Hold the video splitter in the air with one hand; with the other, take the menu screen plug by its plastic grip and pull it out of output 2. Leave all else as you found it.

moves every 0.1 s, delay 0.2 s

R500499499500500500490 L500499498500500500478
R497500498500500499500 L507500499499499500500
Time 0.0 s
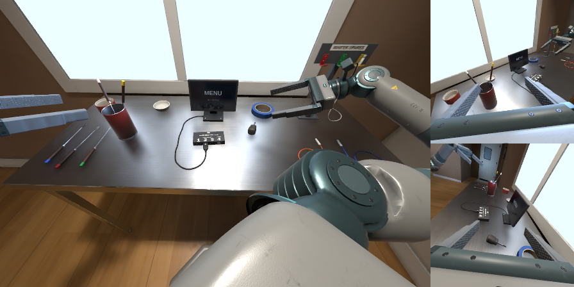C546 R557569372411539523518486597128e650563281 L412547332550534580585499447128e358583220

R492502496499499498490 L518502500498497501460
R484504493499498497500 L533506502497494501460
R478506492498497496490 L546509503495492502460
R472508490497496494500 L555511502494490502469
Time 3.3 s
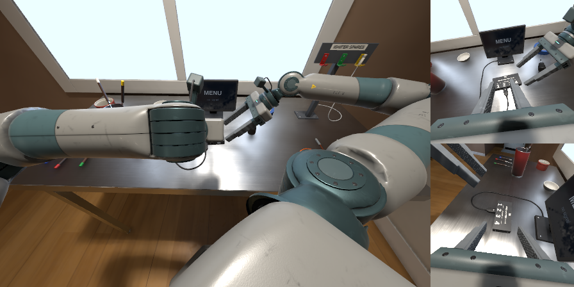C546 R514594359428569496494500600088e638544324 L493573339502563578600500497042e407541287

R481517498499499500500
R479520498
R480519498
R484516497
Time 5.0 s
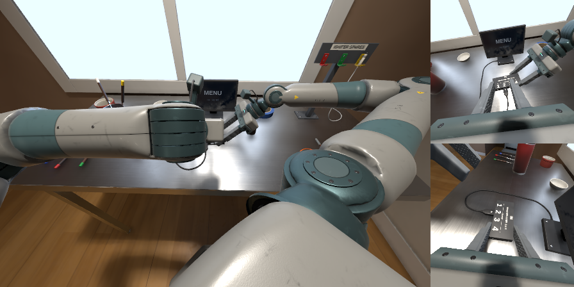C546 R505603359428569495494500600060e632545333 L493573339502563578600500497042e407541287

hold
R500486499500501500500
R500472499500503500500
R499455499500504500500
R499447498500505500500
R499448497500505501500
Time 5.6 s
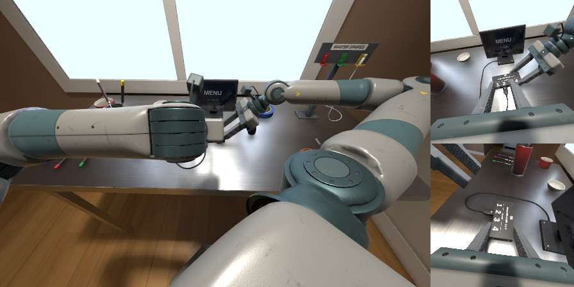C546 R505598359428570497496500600060e633544333 L493573339502563578600500497042e407541286

R500457496500505501500
R500472496
hold
R499494498
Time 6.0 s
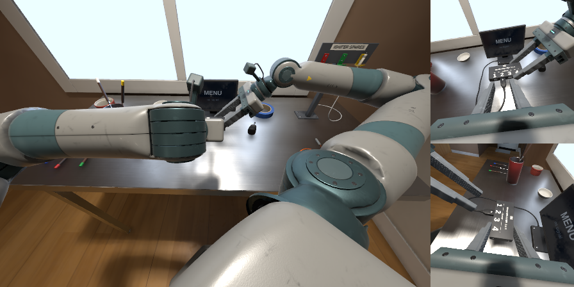C546 R505582359428570501501500600060e633544332 L493573339502563578600500497042e407541287

hold
hold
hold
hold
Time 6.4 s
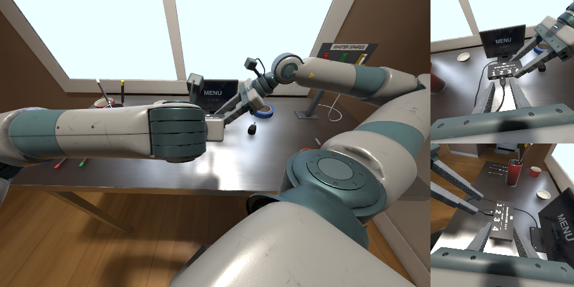C546 R505580358428570501502500600060e633544332 L493573339502563578600500497042e407541287

hold
hold
R499498498
R499498498500500501500
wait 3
L500506507
L500513516
L500518523499500500500
L500518523
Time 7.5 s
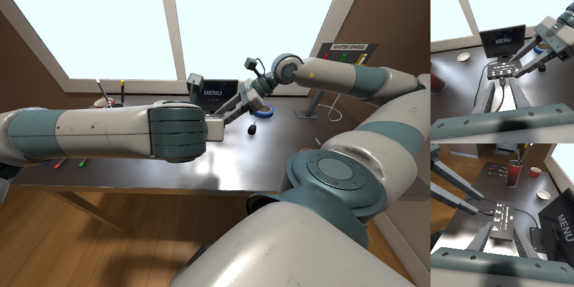C546 R504580358428569501502500600060e633544332 L493573340502563578600500497042e407541287

L500512515
hold
hold
L500499499501500499488
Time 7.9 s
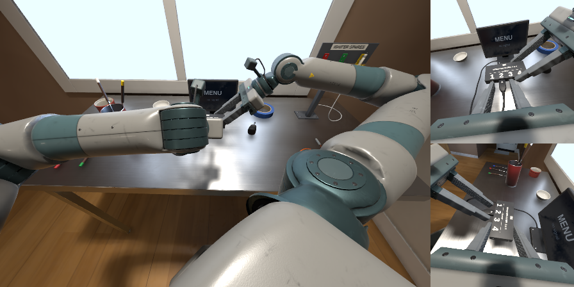C546 R504580358428569501502500600060e633544332 L493579347502564577600500498042e408545287

hold
hold
hold
L500499498500500500470
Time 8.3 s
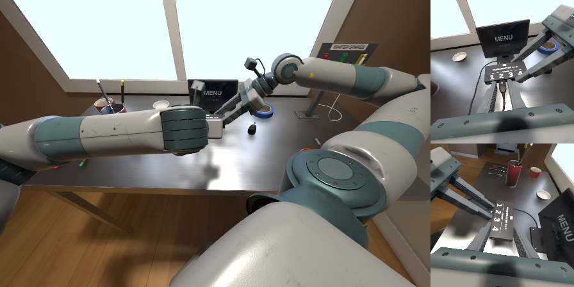C546 R504580358428569501502500600060e633544332 L493580348502564577600499498030e407546287

hold
hold
hold
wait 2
L500498496
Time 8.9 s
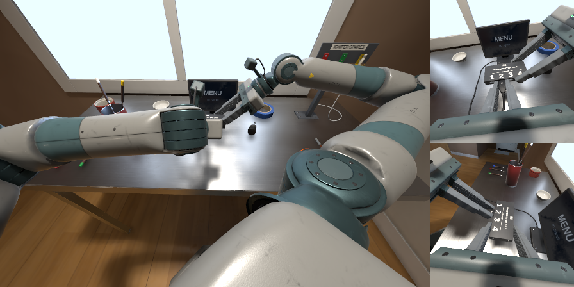C546 R504580358428569501502500600060e633544332 L493580348502564577600499497019e407546287

L499498492499498500500
L499498489499497500500
L499499487498497501500
L499499484498496501500e507490503
Re500503500 L499499482497496501500e507484502
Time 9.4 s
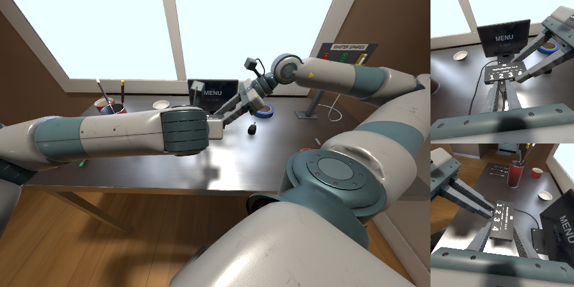C546 R504580357427569499500501600060e633544332 L493580347501564577600499499019e408546287

L499498481e503480500
L499498483498497500500e503482500
L499498486e501486499
L499499487
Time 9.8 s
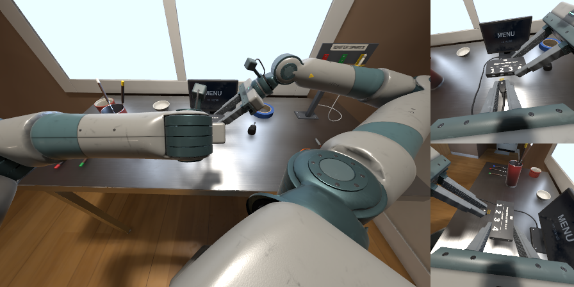C546 R504580358428569501502500600060e633544332 L492580342498566575600500503019e409542288

L499500490
hold
hold
hold
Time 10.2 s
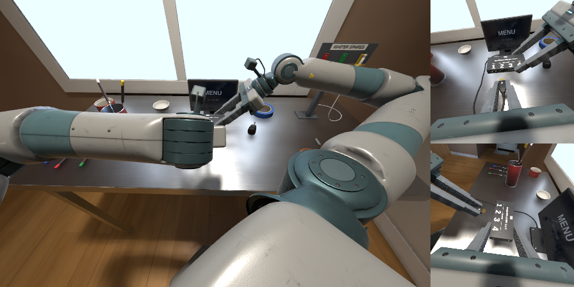C546 R504580358428569501502500600060e633545332 L492580338497566575600500504019e409538287

R500509500500499500500 L503509498500503500500
R500520501500498500500 L505521498501506500500
R500533501501496500500 L506535498502509500500
R501541501501495501500 L506543498503511500500
R501543500501495501500 L505546498503512500500
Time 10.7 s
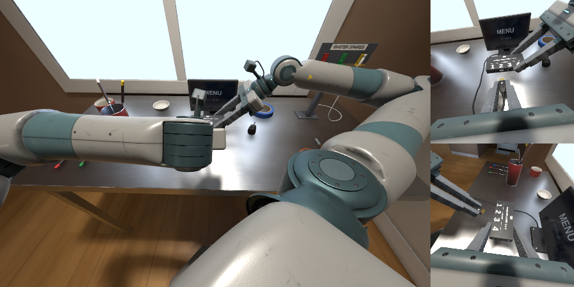C546 R504583359428569500501500600060e633545332 L493582338499566575600500502019e409540287

R501541500501495500500 L504543498502511500500
R501532499501497500500 L503534498501508500500e488524493
R501522498e497502504 L502523498e495516497
R501511498 L501512498e499506499
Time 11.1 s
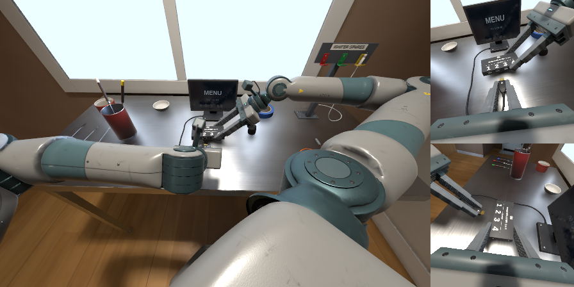C546 R504597359427569497495500600060e633544332 L495597338509564577599500489019e404552285

hold
hold
hold
R500499499 L500499499500500500500
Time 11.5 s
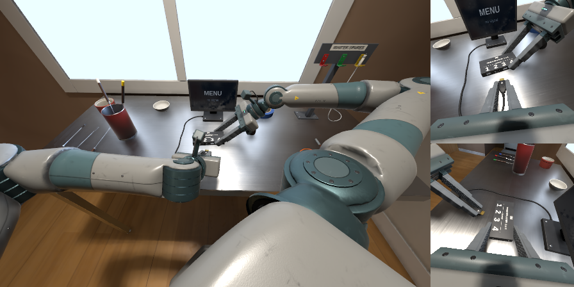C546 R505603359427569496494499600060e633545333 L495603338511563577599500485019e403556285

hold
hold
hold
R500499499501500500528 L500499499500500500527
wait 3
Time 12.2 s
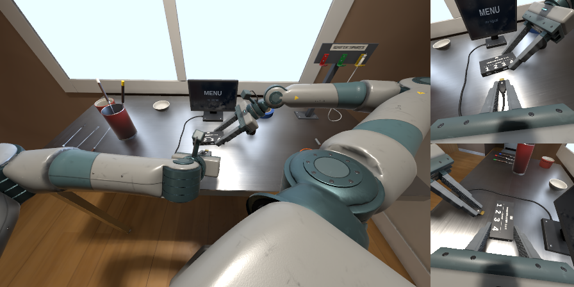C546 R505603359428569496494499600078e633545333 L495603338511563577599500485030e403556285

R500495499500500500500 L500496498
R502488499 L499488496
R505477499 L496477492
R510465498 L489464488
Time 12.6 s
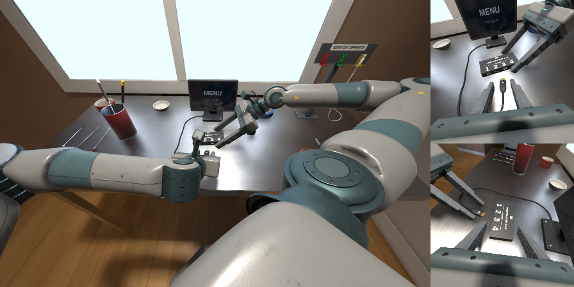C546 R505603359428569496494499600088e633545333 L495603338511563577599500485046e403556284

R514456499 L483456484e483468489
R519453499 L477454481e476465484
R519455500 L476458481
R518464500 L478467484
